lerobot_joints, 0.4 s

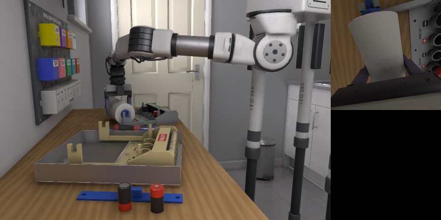R joints 31 96 102 70 80 81 -8, 506 -571 51, 0 0 -100, -100 3 0, 83. Torso joints 673. Base. Camera 861 564 278, -45 -87 -19, -89 46 -1
{"j1.pos": 30.9, "j2.pos": 96.2, "j3.pos": 102.1, "j4.pos": 70.0, "j5.pos": 79.9, "j6.pos": 80.8, "j7.pos": -7.6, "grip.pos": 75, "t1.pos": 673.2, "forward.pos": 0.0, "left.pos": 0.0, "turn_left.pos": 0.0}

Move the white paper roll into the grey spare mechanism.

{"j1.pos": 30.9, "j2.pos": 96.1, "j3.pos": 102.2, "j4.pos": 69.9, "j5.pos": 79.8, "j6.pos": 80.8, "j7.pos": -7.5, "grip.pos": 91, "t1.pos": 673.1, "forward.pos": 0.0, "left.pos": 0.0, "turn_left.pos": 0.0}
